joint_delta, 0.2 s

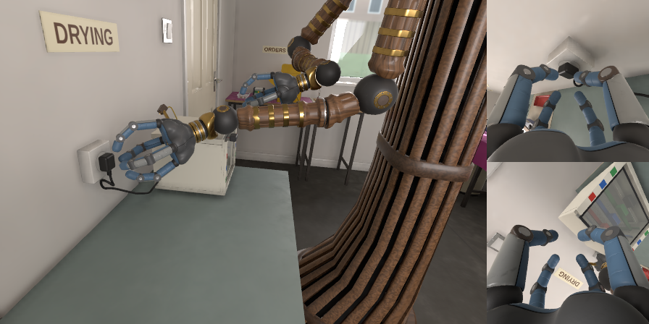R joints 34 45 -138 121 -36 -100 10, 473 39 274, 90 12 -41, -13 99 -1, 60, tips 0 -40 179, 40 0 179, 0 40 179, -40 0 178. L joints 69 -10 -55 88 -77 -31 158, 686 449 173, 69 65 -30, 65 -75 -14, 46, tips 0 30 177, 37 -1 178, 0 -36 179, -35 -1 178. Torso joints 625. Base. Camera 267 991 450, 20 -90 -39, -97 -24 6

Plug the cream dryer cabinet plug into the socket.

R500500500500500500500499t500500500i500500500m500501500r500500500 L484417585571493565439506t500505501i501501501m500499500r499501501 B500500500
